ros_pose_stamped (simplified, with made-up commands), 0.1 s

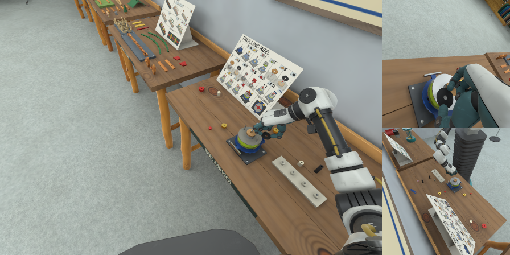R 455 -385 987, 0 1 -100, 46 89 1, 18, tips 17 24 107, 17 68 108, 6 45 64, -10 42 57, -22 41 52. Base. Camera 68 -20 1555, 64 -11 -76, -18 -98 0
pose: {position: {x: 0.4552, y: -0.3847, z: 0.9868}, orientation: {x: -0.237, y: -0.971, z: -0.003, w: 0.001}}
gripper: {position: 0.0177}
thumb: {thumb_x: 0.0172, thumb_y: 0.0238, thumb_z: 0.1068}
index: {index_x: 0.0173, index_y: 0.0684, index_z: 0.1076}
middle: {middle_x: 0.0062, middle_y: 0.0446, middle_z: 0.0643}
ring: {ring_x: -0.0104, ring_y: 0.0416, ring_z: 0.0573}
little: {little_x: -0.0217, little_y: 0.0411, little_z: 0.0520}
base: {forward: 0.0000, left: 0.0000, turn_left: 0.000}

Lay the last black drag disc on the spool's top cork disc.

pose: {position: {x: 0.4912, y: -0.3603, z: 0.9940}, orientation: {x: -0.254, y: -0.967, z: -0.003, w: 0.001}}
gripper: {position: 0.0026}
thumb: {thumb_x: 0.0173, thumb_y: 0.0266, thumb_z: 0.1054}
index: {index_x: 0.0181, index_y: 0.0642, index_z: 0.1061}
middle: {middle_x: 0.0062, middle_y: 0.0447, middle_z: 0.0643}
ring: {ring_x: -0.0106, ring_y: 0.0417, ring_z: 0.0572}
little: {little_x: -0.0210, little_y: 0.0403, little_z: 0.0525}
base: {forward: 0.0001, left: 0.0000, turn_left: 0.000}
